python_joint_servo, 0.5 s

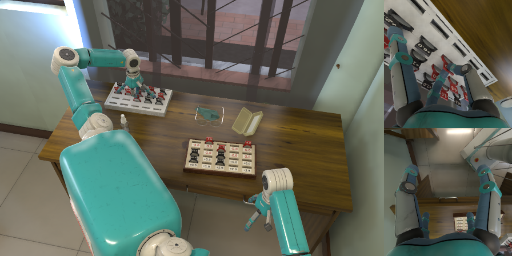R joints 74 71 -42 119 102 -107 -23, 397 -277 181, 0 0 -100, 0 100 0, 126, tips 0 -73 123, 72 0 123, 0 72 123, -72 0 123. L joints 61 113 -75 104 -73 69 -130, 339 587 67, -1 0 -100, -69 -72 1, 0, tips 0 7 123, 91 0 113, 0 -6 123, -91 0 113. Torso joints 304. Base. Camera -80 -592 1197, 35 56 -75, 85 -53 0
right.servo_j([1.300, 1.237, -0.729, 2.082, 1.788, -1.876, -0.405])
right.gripper.move(0.126)
right.move_thumb(0.000, -0.073, 0.123)
right.move_index(0.072, 0.000, 0.123)
right.move_middle(0.000, 0.072, 0.123)
right.move_ring(-0.072, 0.000, 0.123)
left.servo_j([1.068, 1.973, -1.317, 1.807, -1.272, 1.203, -2.271])
left.gripper.move(0.000)
left.move_thumb(0.000, 0.007, 0.123)
left.move_index(0.091, 0.000, 0.113)
left.move_middle(0.000, -0.006, 0.123)
left.move_ring(-0.091, 0.000, 0.113)
torso.move(0.304)
base.move(0.000, 0.000, 0.000)

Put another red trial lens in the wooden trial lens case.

left.servo_j([1.129, 2.014, -1.217, 1.805, -1.232, 1.362, -2.263])
left.move_thumb(0.000, -0.001, 0.119)
left.move_index(0.082, 0.000, 0.119)
left.move_middle(0.000, 0.005, 0.118)
left.move_ring(-0.085, 0.000, 0.118)
